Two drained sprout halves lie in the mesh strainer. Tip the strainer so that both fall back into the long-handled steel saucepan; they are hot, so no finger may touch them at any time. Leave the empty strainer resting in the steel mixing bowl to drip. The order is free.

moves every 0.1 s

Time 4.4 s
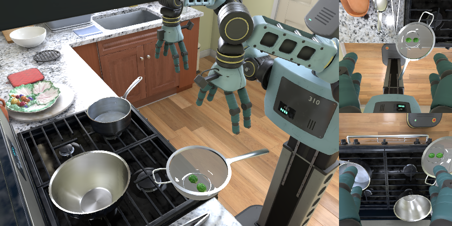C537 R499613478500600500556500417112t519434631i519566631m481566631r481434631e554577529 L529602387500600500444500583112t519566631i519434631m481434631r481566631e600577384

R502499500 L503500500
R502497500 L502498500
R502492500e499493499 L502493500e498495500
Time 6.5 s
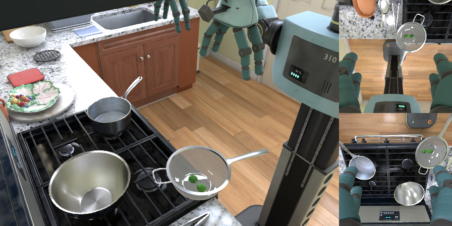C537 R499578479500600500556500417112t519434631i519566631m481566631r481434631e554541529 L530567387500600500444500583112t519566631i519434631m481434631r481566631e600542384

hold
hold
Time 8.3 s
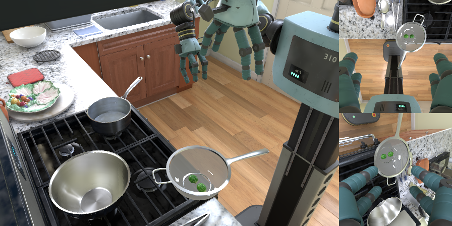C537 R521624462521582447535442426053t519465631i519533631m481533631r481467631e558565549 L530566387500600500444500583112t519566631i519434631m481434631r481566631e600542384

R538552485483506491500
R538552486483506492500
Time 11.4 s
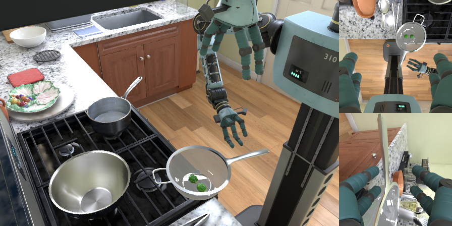C537 R562678444527526407502403474047t519469631i519532631m481532631r481468631e537602540 L530566387500600500444500583112t519566631i519434631m481434631r481566631e600542384

R503524490481501495500t500505500i500495500m500495500r500505500
R504521485481501495500t500505500i500495500m500495500r500505500
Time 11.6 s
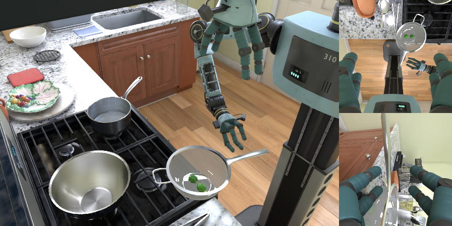C537 R562681442527517405499402482042t519471631i519530631m481530631r481470631e534608535 L529566387500600500444500583112t519566631i519434631m481434631r481566631e600542384

R506519480483501496500t500505500i500495500m500495500r500505500
R509514474488501497500t500505500i500494500m500494500r500506500
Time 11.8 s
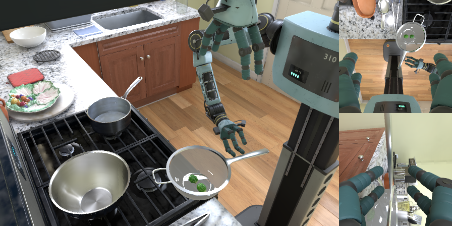C537 R562685439527504404496400495035t519475631i519526631m481526631r481474631e532616529 L529566387500600500444500583112t519566631i519434631m481434631r481566631e600542384

R510510471t500505500i500494500m500494500r500506500
R509505474t500505500i500494500m500494500r500506500
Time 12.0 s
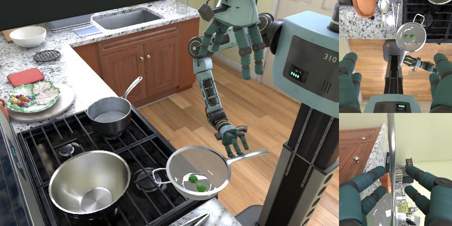C537 R564687434527500404495400498028t519478631i519523631m481523631r481477631e532621525 L529566387500600500444500583112t519566631i519434631m481434631r481566631e600542384

R507502481t500505500i500494500m500494500r500506500
R505501489500500500500t500505500i500494500m500494500r500506500
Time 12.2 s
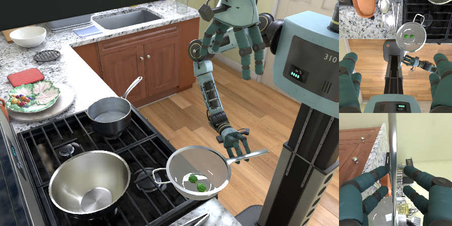C537 R565687431527500404495400498022t519481631i519519631m481519631r481481631e532623523 L530566387500600500444500583112t519566631i519434631m481434631r481566631e600542384

Rt500505500i500494500m500494500r500506500
R502500498t500505500i500494500m500494500r500506500
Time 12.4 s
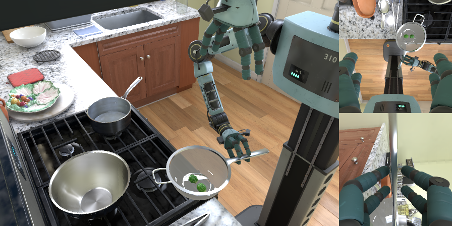C537 R565687430527500404495400499017t519484631i519516631m481516631r481483631e532624522 L530566387500600500444500583112t519566631i519434631m481434631r481566631e600542384

Rt500505500i500494500m500494500r500506500
Rt500505500i500494500m500494500r500506500
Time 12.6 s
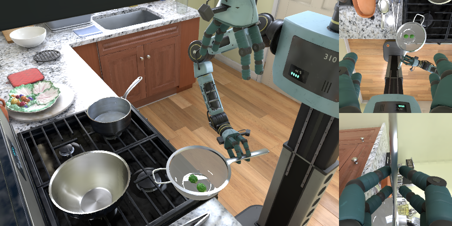C537 R565687430527500404495400498010t519487631i519513631m481513631r481487631e532624522 L529566387500600500444500583112t519566631i519434631m481434631r481566631e600542384

Rt500505500i500494500m500494500r500506500
Rt500501500i500497500m500494500r500503500
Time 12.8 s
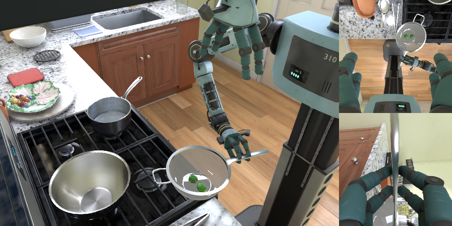C537 R565687430527500404495400498006t519489632i519511632m481509632r481489632e532624522 L529566387500600500444500583112t519566631i519434631m481434631r481566631e600542384

Rt500501499i500497499m500498499r500503499
Rt500512494i500481490m500482490r500519490
Rt500523487i500467478m500469478r500534478
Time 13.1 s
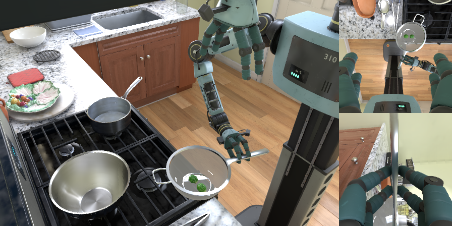C537 R565687430527500404495400498004t519489631i519510631m481508631r481490632e532624522 L529566387500600500444500583112t519566631i519434631m481434631r481566631e600542384

Rt500528482i500460468m500461469r500541467
hold
hold
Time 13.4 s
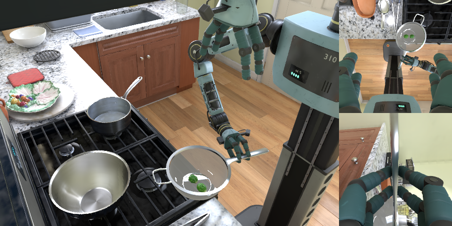C537 R565687430527500404495400498002t519491630i519509631m481507630r481491631e532624522 L529566387500600500444500583112t519566631i519434631m481434631r481566631e600542384

R501494500t500526484
R501487500
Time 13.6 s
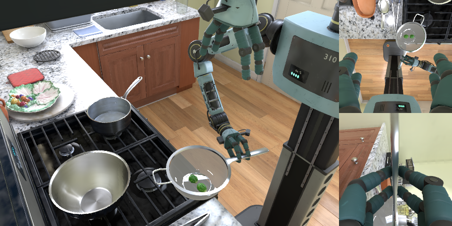C537 R565686430527500404495400498002t519491630i519509631m481507630r481491631e532624522 L529566387500600500444500583112t519566631i519434631m481434631r481566631e600542384

R500473501
R498461504
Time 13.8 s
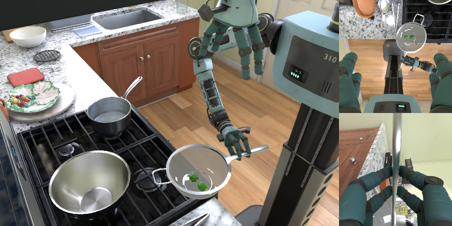C537 R565682430527500404494400498001t519492629i519509631m481506630r481490631e532622524 L529566387500600500444500583112t519566631i519434631m481434631r481566631e600542384

R491452511499501501500
R482449520499502501500m500465471
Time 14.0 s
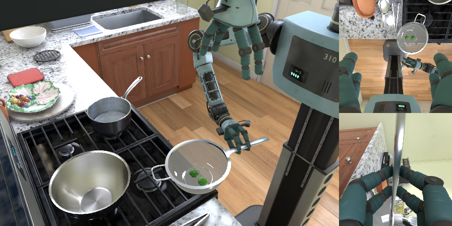C537 R563674432526501404494400498001t519492629i519509631m481505630r481490631e532616528 L529566387500600500444500583112t519566631i519434631m481434631r481566631e600542384

R471457530499503501500
R462468538499505501500
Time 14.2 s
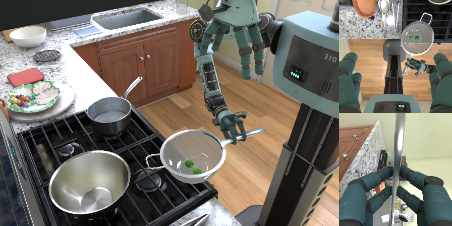C537 R558668437524501403494400497001t519492629i519509631m481505630r481490631e534608535 L530566387500600500444500583112t519566631i519434631m481434631r481566631e600542384

R456479543499507501500
R453486545499508501500
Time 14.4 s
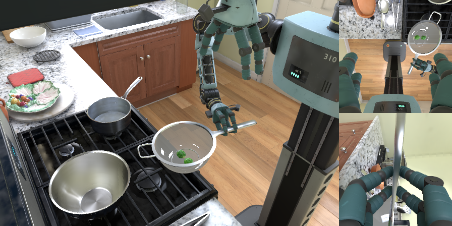C537 R550664444521501402494400498001t519492629i519509631m481505630r481490631e537602540 L529566387500600500444500583112t519566631i519434631m481434631r481566631e600542384

R452490546499509502500
R451491546499509502500
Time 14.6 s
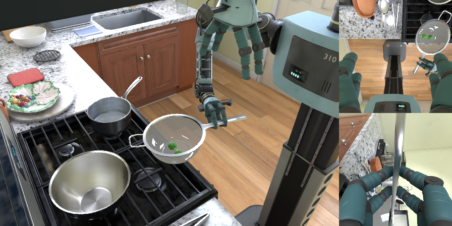C537 R542663452516501401494400498001t519492629i519509631m481505630r481490631e541597544 L529566387500600500444500583112t519566631i519434631m481434631r481566631e600542384

R451492545499509502500
R451492545500509502500t500524486i500460468m500466473r500541467
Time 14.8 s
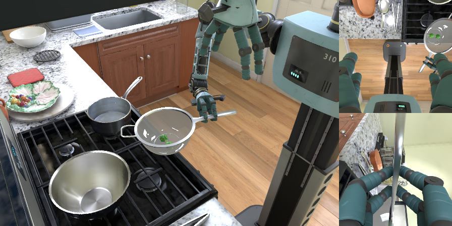C537 R534662459511501401494400498001t519492629i519509631m481505630r481490631e543594546 L529566387500600500444500583112t519566631i519434631m481434631r481566631e600542384

R450492545502509502500
R449493545504510503500
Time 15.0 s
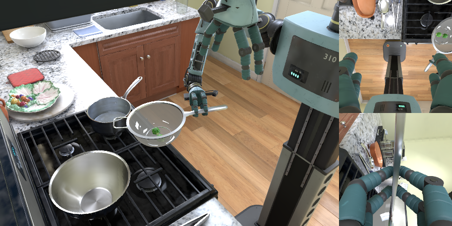C537 R525661467507503400494400497001t519492629i519509631m481505630r481490631e545592548 L529566387500600500444500583112t519566631i519434631m481434631r481566631e600542384

R449494545506510504500e512491507 Le498502500
R449495545507510505500e511493506
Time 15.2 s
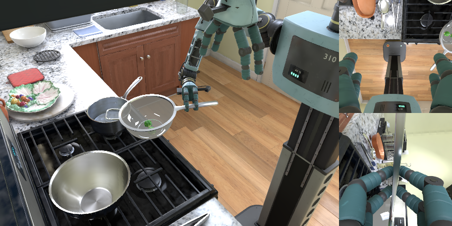C537 R517660474501506400496400494001t519492629i519509631m481505630r481490631e547590549 L529566387500600500444500583112t519566631i519434631m481434631r481566631e600542384

R449495545509509505500e508495505
R449496544511509505500e507495504
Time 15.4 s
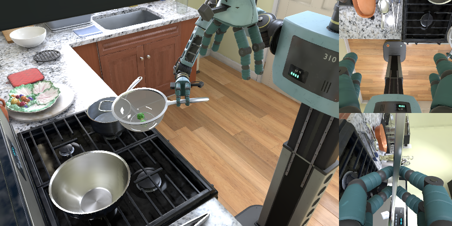C537 R508659481496511401497401489001t519492629i519509631m481505630r481490631e549589550 L529566387500600500444500583112t519566631i519434631m481434631r481566631e600542384

R449497544513509505500
R450498543515509506500
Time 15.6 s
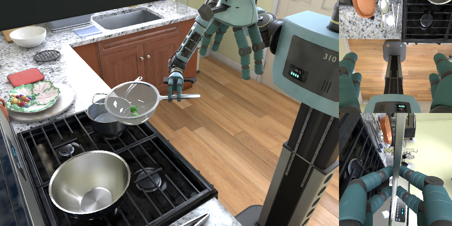C537 R500659488492518402498402482001t519492629i519509631m481505630r481490631e550588550 L529566387500600500444500583112t519566631i519434631m481434631r481566631e600541384

R450498543516509506500t499524486r500542466
R450497543516509505500
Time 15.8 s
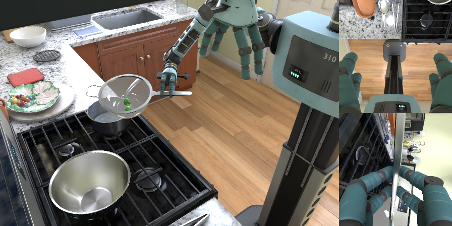C537 R492659496487527405500404473001t519492629i519509631m481505630r481490631e550587550 L529566387500600500444500583112t519566631i519434631m481434631r481566631e600541384

R450497544516509505500
R451498544517508505500
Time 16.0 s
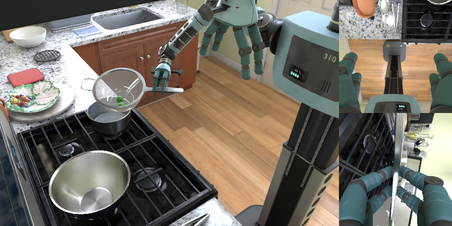C537 R484659503482535408500406465001t519492629i519509631m481505630r481490631e550587550 L529566387500600500444500583112t519566631i519434631m481434631r481566631e600541384

R454498541518508505500
R459499538518507504500
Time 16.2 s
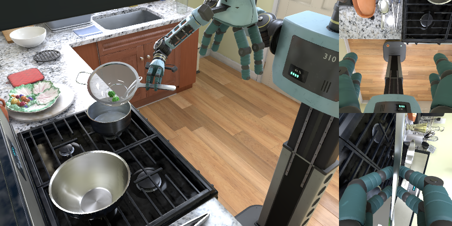C537 R476660510478543412500410456001t519492629i519509631m481505630r481490631e548587549 L529566387500600500444500583112t519566631i519434631m481434631r481566631e600541384

R470499529516505504500i500460467r500542465
R480499520512504503500
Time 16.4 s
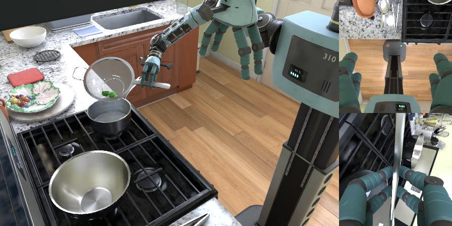C537 R471660515476550417500414448001t519492629i519509631m481505630r481490631e547588549 L529566387500600500444500583112t519566631i519434631m481434631r481566631e600541384

R490499510508502503500
R496499504
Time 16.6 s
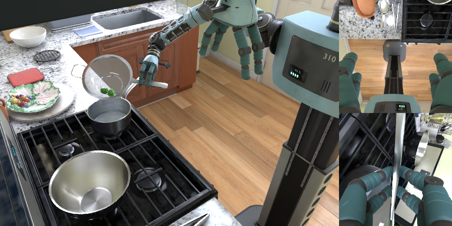C537 R469660516475553419500417445001t519492629i519509631m481505630r481490631e547588548 L529566387500600500444500583112t519566631i519434631m481434631r481566631e601541384

hold
hold
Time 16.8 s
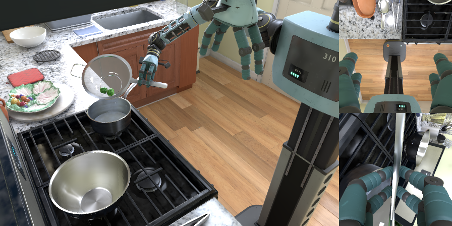C537 R469660517474554420500417444001t519492629i519509631m481505630r481490631e547588548 L529566387500600500444500583112t519566631i519434631m481434631r481566631e601541384

hold
R502500500504500502500
R502502501508500503500
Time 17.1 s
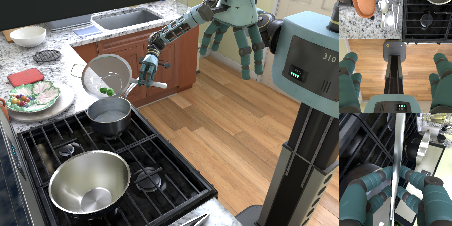C537 R469660517474555420500417444001t519492629i519509631m481505630r481490631e547588548 L529566387500600500444500583112t519566631i519434631m481434631r481566631e600541384

R502504503513500503500t500523487m500466474
R502506504518500504500
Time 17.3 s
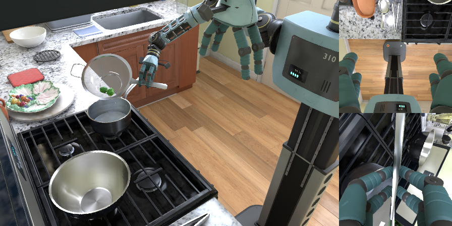C537 R469661517474557422501420440001t519492629i519509631m481505630r481490631e548587549 L529566387500600500444500583112t519566631i519434631m481434631r481566631e600541384

R502507505522500504500
R501507505524500504500
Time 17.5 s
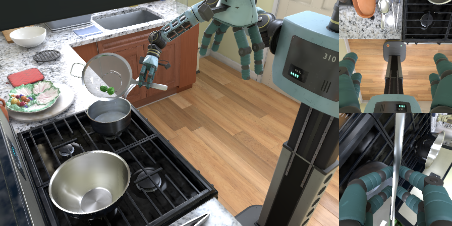C537 R469663518473565428502426433001t519492629i519509631m481505630r481490631e549585550 L529566387500600500444500583112t519566631i519434631m481434631r481566631e600541384

R501506506524500504500e506491503
R501506505524500504500
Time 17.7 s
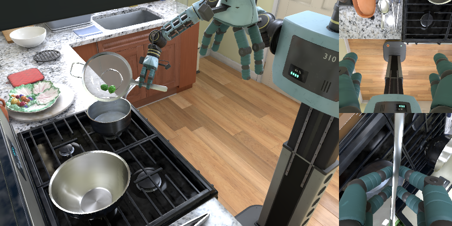C537 R469665519472575440503438421001t519492629i519509631m481506630r481490631e550583550 L529566387500600500444500583112t519566631i519434631m481434631r481566631e600541384

R501506504525500504500
R501505503525500504500
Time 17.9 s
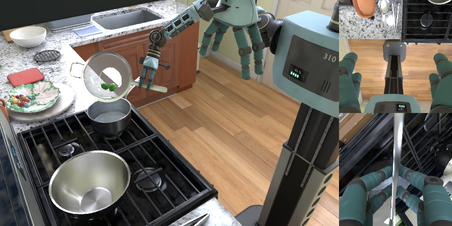C537 R469667520471582451503449414001t519492629i519509631m481506630r481490631e551581550 L529566387500600500444500583112t519566631i519434631m481434631r481566631e600541384

R501504501525500504500
R501503499524500504500r500542463
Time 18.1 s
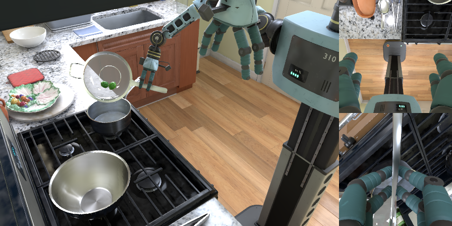C537 R469667521471587460504459409001t519492629i519509631m481506630r481490631e550579550 L529566387500600500444500583112t519566631i519434631m481434631r481566631e600541384

R501503497524500504500
R502503495524500504500
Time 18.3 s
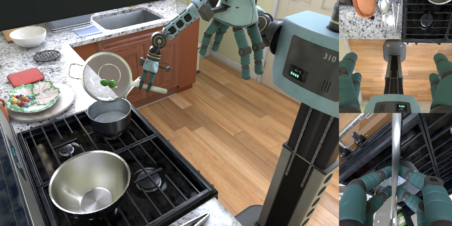C537 R469669521469592475504475403001t519492629i519509631m481506630r481490631e549577549 L529566387500600500444500583112t519566631i519434631m481434631r481566631e600541384

R502502493524500505500
R502502491524500505500
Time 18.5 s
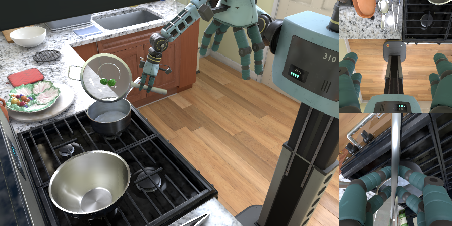C537 R469670520468594487505488401001t519492629i519508631m481506630r481490631e548575547 L529566387500600500444500583112t519566631i519434631m481434631r481566631e600541384

R502501490524500505500
R502500491524500505500
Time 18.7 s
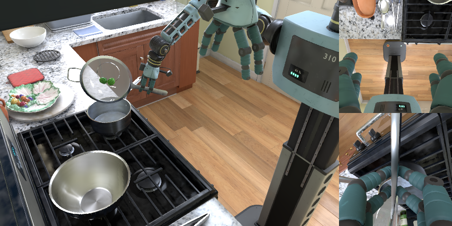C537 R469670519467594499505501400001t519491630i519508630m481506630r481490631e546575546 L529566387500600500444500583112t519566631i519434631m481434631r481566631e600541384

R501500492522500505500
R501500492520500504500
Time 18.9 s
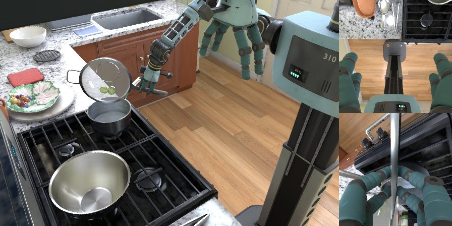C537 R469671518465593511505514401001t519491630i519508630m481506630r481490631e544578545 L529566387500600500444500583112t519566631i519434631m481434631r481566631e601541384

R501500493516500504500
R501499494513500503500
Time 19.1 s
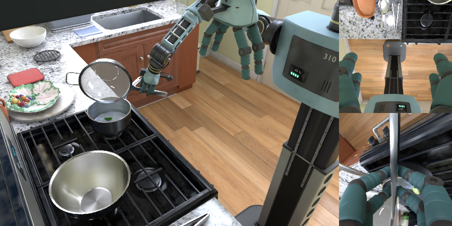C537 R469671517464591520505524403001t519491630i519508630m481506630r481490631e542581545 L529566387500600500444500583112t519566631i519434631m481434631r481566631e600541384

R502499496510500503500
R502499497507500502500
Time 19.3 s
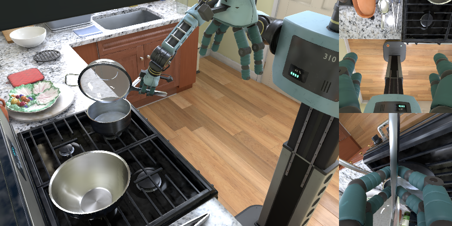C537 R469671516463589526505530405001t519491630i519508630m481506630r481490631e541584544 L529566387500600500444500583112t519566631i519434631m481434631r481566631e600541384

hold
hold
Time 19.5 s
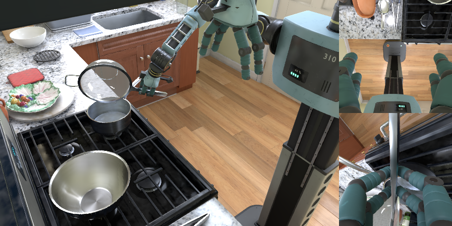C537 R469671516463588528505532406001t519491630i519508630m481506630r481490631e541585544 L529566387500600500444500583112t519566631i519434631m481434631r481566631e601541384

hold
Rm500465473r500542462
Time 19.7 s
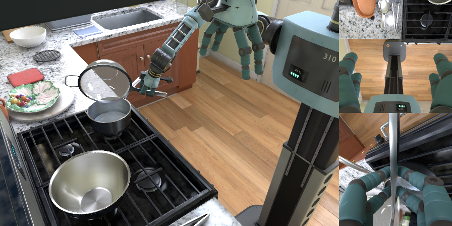C537 R469671516463588529505533406001t519491630i519508630m481506630r481491631e541585544 L529566387500600500444500583112t519566631i519434631m481434631r481566631e601541384

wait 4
R502498500
hold
hold
R502496497497500501500
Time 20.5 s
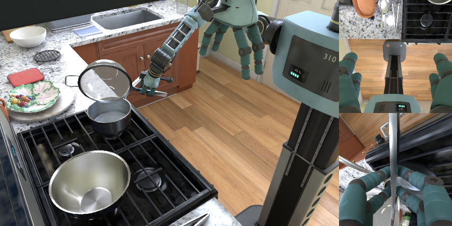C537 R469671516463588529505533406001t519491630i519508630m481506630r481491631e541585544 L529566387500600500444500583112t519566631i519434631m481434631r481566631e600541384

R503493494493501501500
R503491487487501500500
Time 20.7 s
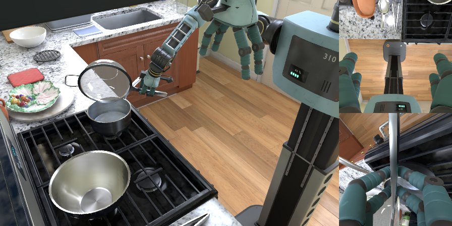C537 R469671515463589526505530405001t519491630i519508630m481506630r481491631e541584544 L529566387500600500444500583112t519566631i519434631m481434631r481566631e600541384

R504490481482501499500
R503490473478501499500
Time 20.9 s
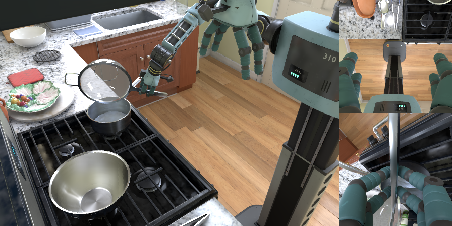C537 R469670513464591521504524403001t519491630i519508630m481506630r481491631e542582545 L529566387500600500444500583112t519566631i519434631m481434631r481566631e601541384

R503490467476501499500
R503490459475502499500
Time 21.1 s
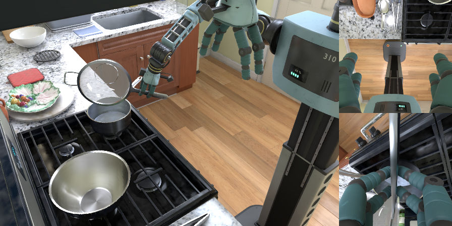C537 R470668507465594507504509400001t519491630i519508630m481506630r481491631e543580545 L529566387500600500444500583112t519566631i519434631m481434631r481566631e601541384

R504490454475502499500
R503490448476502500500
